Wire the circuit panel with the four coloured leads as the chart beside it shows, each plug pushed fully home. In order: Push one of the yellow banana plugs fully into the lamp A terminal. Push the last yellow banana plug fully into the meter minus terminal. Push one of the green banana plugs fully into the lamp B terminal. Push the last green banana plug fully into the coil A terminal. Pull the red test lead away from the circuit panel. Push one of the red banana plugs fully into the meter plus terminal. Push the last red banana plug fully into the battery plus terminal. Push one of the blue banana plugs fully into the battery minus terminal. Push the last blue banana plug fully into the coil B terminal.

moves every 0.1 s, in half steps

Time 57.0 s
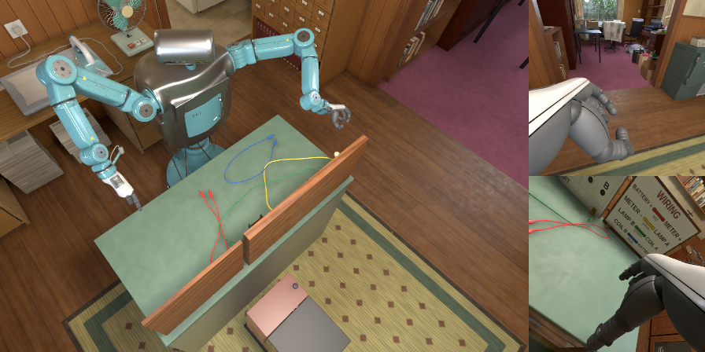C559 R387786392500600500568500427071t515488623i515605624m506543574e343689454 L605785491552571453432501427015t517474607i517432608m506457575e553732564

B500557500
B500550500
B500543500
B500534500
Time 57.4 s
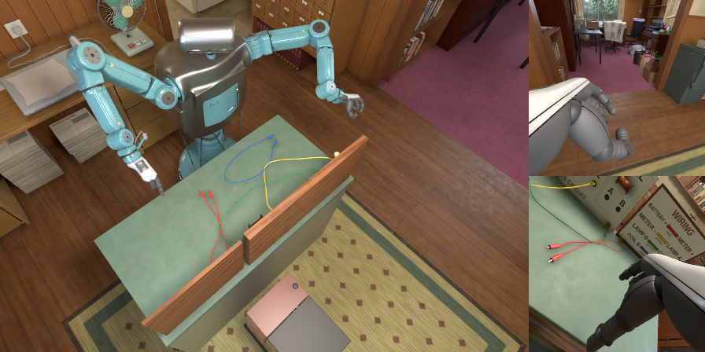C559 R404786408500600500568500427071t515488623i515605624m506543574e361689469 L622785507552571453432501427015t517474607i517432608m506457575e570732579

B500525500
B500514500
hold
hold
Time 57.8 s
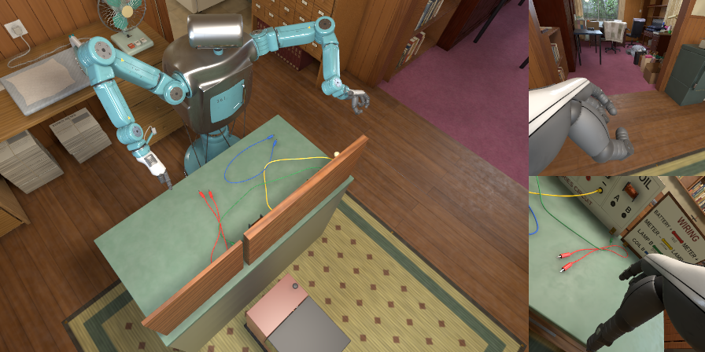C559 R409786413500600500568500427071t515488623i515605624m506543574e366689474 L628785512552571453432501427015t517474607i517432608m506457575e575732584

hold
hold
hold
hold
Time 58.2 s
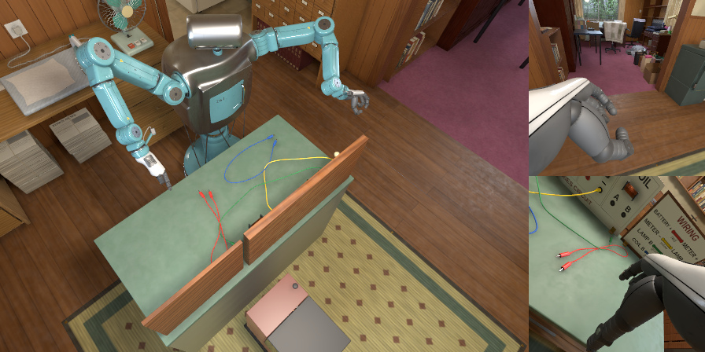C559 R409786413500600500568500427071t515488623i515605624m506543574e366689474 L627785512552571453432501427015t517474607i517432608m506457575e575732584

hold
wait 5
R505500497
R512502490497498497500
R522502484493496494500
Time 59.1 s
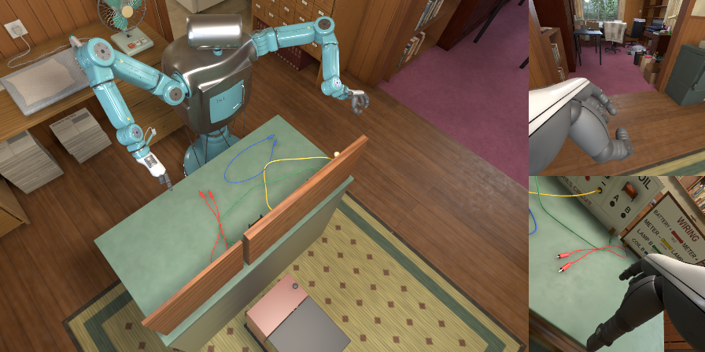C559 R410787412501600499568499427071t515488623i515605624m506543574e365689473 L627785512552571453432501427015t517474607i517432608m506457575e575732584

R532502476491494492500
R541502470490494490500
R553504464489494485500
R562500460485494483500
